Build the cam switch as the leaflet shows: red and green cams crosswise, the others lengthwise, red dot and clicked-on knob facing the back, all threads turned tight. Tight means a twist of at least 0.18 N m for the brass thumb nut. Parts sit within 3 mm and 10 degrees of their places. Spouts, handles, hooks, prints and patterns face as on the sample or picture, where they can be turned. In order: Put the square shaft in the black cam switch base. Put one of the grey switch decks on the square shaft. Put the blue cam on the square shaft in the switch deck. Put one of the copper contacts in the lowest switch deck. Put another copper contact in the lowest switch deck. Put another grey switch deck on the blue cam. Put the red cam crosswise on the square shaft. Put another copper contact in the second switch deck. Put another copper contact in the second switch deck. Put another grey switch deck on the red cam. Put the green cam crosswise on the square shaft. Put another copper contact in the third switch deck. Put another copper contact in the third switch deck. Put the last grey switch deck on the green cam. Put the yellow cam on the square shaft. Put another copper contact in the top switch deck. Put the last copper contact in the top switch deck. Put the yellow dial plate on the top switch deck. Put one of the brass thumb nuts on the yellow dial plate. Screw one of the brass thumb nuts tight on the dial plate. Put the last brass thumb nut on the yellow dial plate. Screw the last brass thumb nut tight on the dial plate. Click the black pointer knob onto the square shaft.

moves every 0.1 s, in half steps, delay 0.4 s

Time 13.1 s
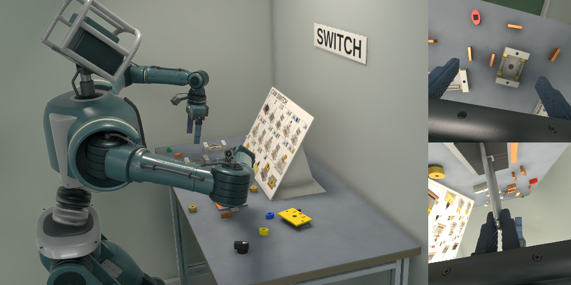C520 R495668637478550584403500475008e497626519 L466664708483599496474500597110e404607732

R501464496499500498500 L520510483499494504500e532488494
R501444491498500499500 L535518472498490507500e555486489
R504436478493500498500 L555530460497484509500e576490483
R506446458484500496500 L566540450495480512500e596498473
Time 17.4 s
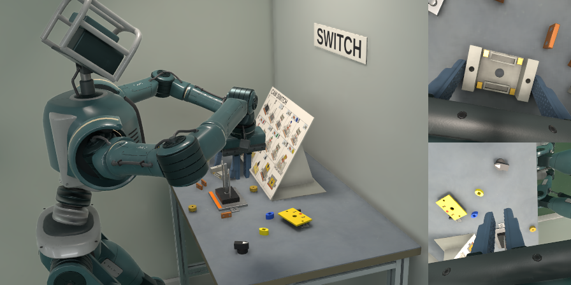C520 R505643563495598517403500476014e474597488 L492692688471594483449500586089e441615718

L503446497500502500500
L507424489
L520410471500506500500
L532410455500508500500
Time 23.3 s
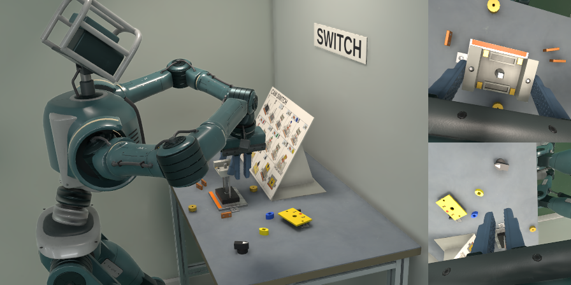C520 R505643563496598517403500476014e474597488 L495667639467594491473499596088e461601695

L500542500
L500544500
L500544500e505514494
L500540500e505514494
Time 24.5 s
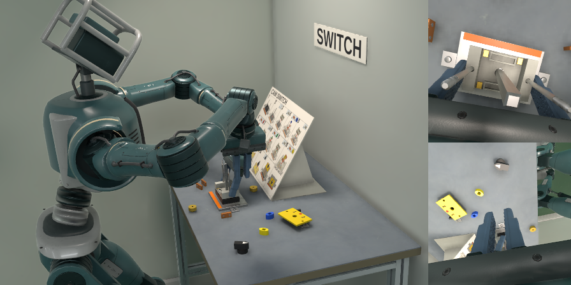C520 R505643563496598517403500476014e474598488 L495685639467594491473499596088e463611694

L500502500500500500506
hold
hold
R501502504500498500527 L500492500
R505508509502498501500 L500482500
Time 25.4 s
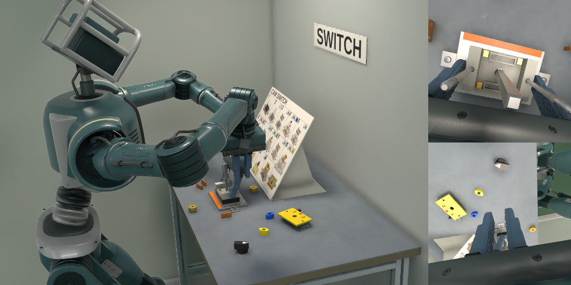C520 R505643564495598517403500475021e475598488 L495685639467594491473499596094e463611694

R541580588521484506500e553526557 L497398505e485448507
R544582589521484508500 L493418517500500500500e481460514
R545580591521484508500 L486444536499502498500e471470530
R545580591521484508500 L478468557501504496500
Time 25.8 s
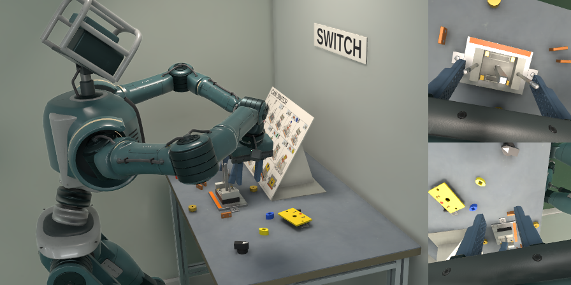C520 R510652574491597524405499469041e480599493 L495671639468594491473499596094e462605695

R539578580519486507500 L468486579501506496500
R529574562514490506500 L459496600503506495500
R519562540509494503500 L455500612502506493500e419500577
R510546518 L453500615501508491500e410502574
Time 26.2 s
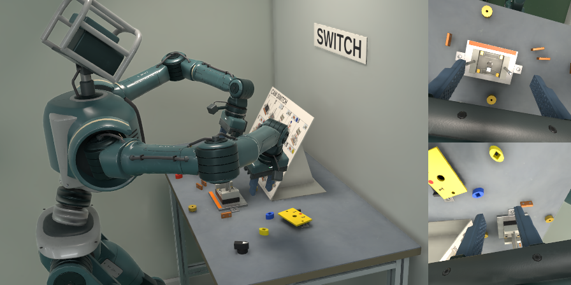C520 R519669592482591536409499458041e491606506 L492655644469595492474500597094e457595699

R504526505502500499500 L453500613502508493500e407508566
R500512500 L453500613502508493500e405516558
L453500615502508493500e403520551
L454502617504506493500e402522542
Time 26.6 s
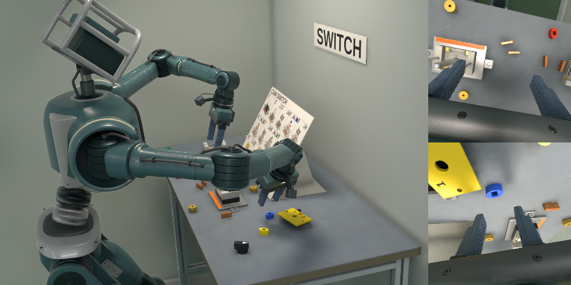C520 R525683604475587542413499451041e498617519 L484654665473596494478500598094e443595713

L457502607502506493500
L463500591503506495500
L471500569503504495500
L481500548501504498500
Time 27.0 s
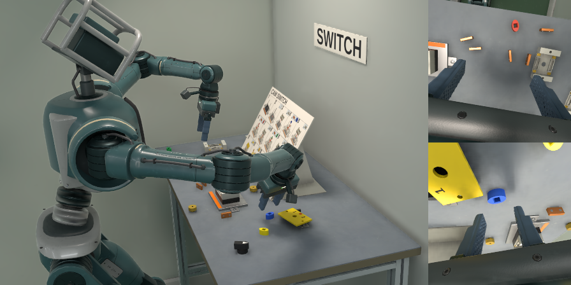C520 R525686604475587543413499451041e498619520 L474654688479598496484501599094e423598726

L489500526
hold
hold
hold
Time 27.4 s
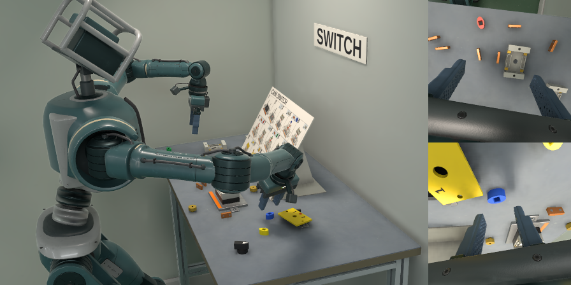C520 R525686604476587543413499451041e498619520 L467655706483599497487500599094e407603731

R500512500
R500524500502500499500
R500534500
R500534500
R500526500
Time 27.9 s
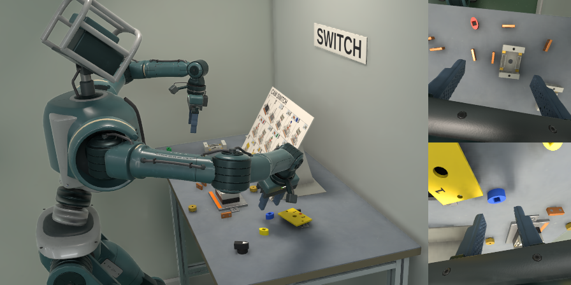C520 R525686604476587543413499452041e498619520 L466655708483598497488501599094e404604732

R500516500
hold
hold
hold
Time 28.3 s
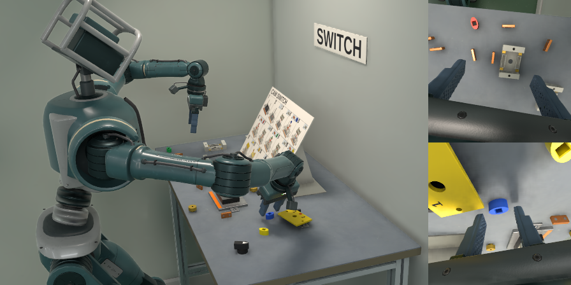C520 R525691604476587543413500451041e498622521 L466655708483598498488500599094e404604732

R500500500500500500460
hold
hold
hold
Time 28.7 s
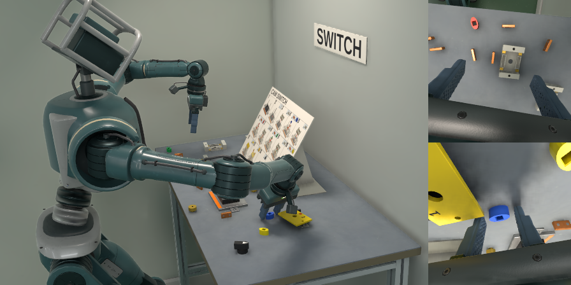C520 R525694604476587543413500451041e498623521 L466655708483598498488500599094e404604732

hold
hold
R500492500
R500480500
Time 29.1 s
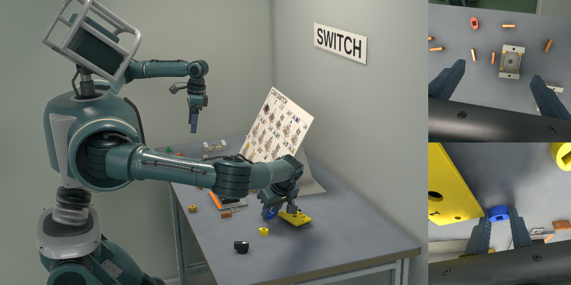C520 R525694604476587543413500451026e498623521 L466655708483598498488500599094e404604732

R496460501500498500500
R491434505500494500500
R476420511500482500500e502460501
R454416520500464500500e507460515
R433424529501448502500e510466533
R420426533501436502500
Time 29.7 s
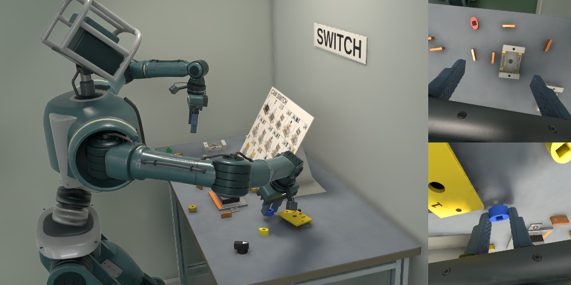C520 R525689604476587543413500451026e498621520 L466655708483598498488500599094e404604732

R414428535500432500500
R413430537500430500500
R424438544498432501500
R440450556498432501500
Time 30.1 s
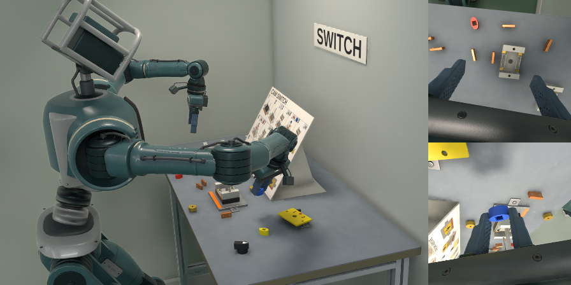C520 R516673608466587537426500432026e499614523 L466655708483598498488500599094e404603732

R460466569500434500500
R479484582500436500500e488492638
R491500580500446500500e478498632
R497512566500458500500e473506611
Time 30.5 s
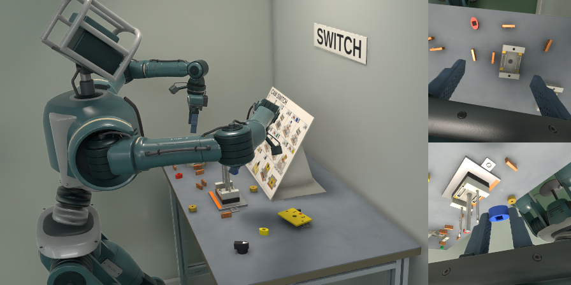C520 R499658616453587516467500405026e501608536 L466654708483598498488500599094e404603732

R500522542502474499500 L500500500
R500528521502486499500
R500524506
hold
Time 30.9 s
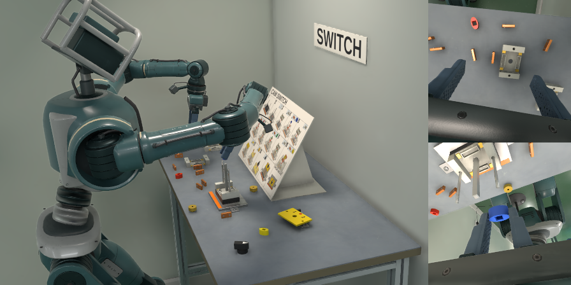C520 R494654631450586493512500401026e499606563 L466655708483598498488500599094e404603732

hold
hold
R502502499
R502504499
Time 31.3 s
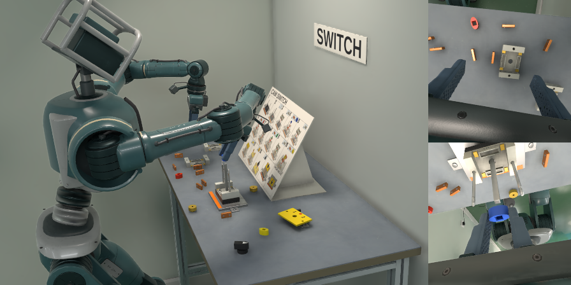C520 R493659637451586488525500403026e496609573 L466654708483598498488500599094e404604732

R500506500498502501500
R500510500
R500512500
R500514500
R500516500
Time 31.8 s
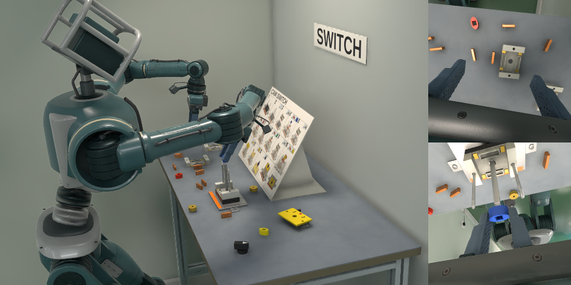C520 R494659637451587488525500403026e496609573 L466654708483598498488500599094e404604732

R498520501
R500530500
R500540500
R500548500
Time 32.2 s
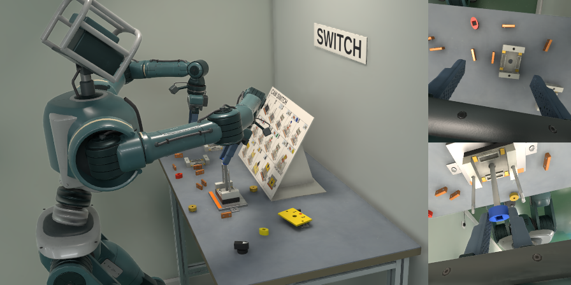C520 R494661637451586487524499403026e496610573 L466655708483598498488500599094e404604732

R500548500501500498500
R500548500
R500548500
R500548500
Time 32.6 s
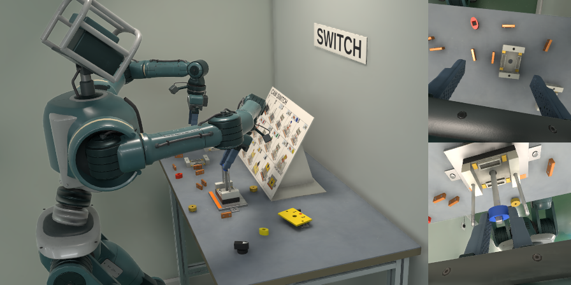C520 R494666637451586487524499403026e496614573 L466654708483598498488500599094e404604732

R500546500
R500536500
R500524500
R500514500
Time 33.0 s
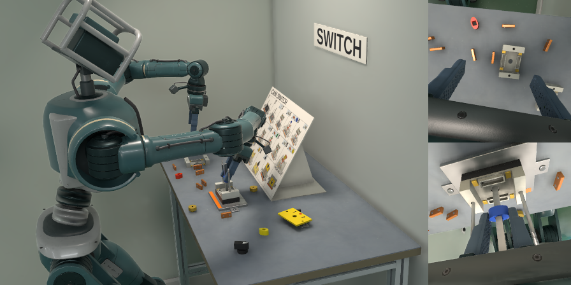C520 R493678637452587488524500403026e496619574 L466654708483598498488500599094e404604732

R500510500
hold
hold
hold
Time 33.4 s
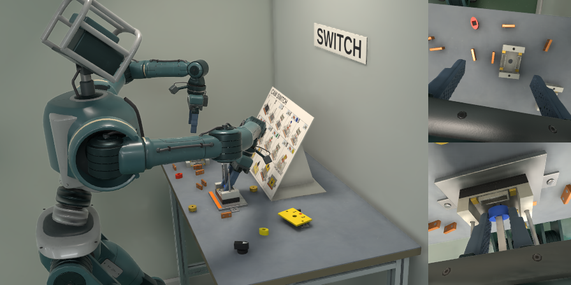C520 R493685637452587488524500403026e495623574 L466654708483598498488500599094e404604732

R500504500500500500510
R500504500500500500507
hold
hold
R502492499 L498502501500498500460
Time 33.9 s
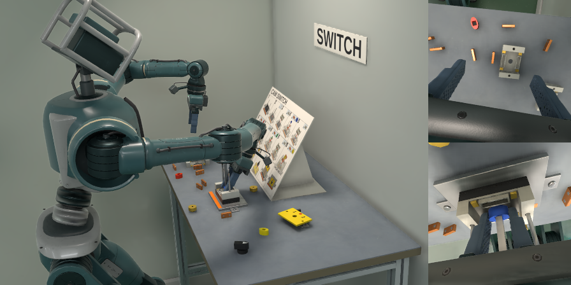C520 R493686637452587488524500403026e495624575 L466654708483598498488500599094e404604732

R502480499 L492508500500496500460
R500454500 L479524500500494500460
R500426500 L463546501501490498466
R500402500e507444496 L446568502501484498500
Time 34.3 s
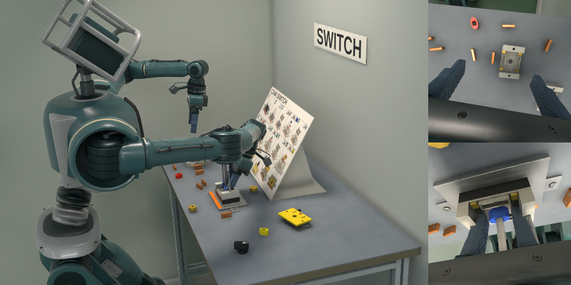C520 R493687637452587488524500403033e495624575 L466655708483598498488500599093e404604732

R500390500e503434495 L430584503500478500500
R495396489499500498500 L430592503500478500500
R487418471501500496500 L444588500500482500500
R477440444501500491500 L464572498500488500500
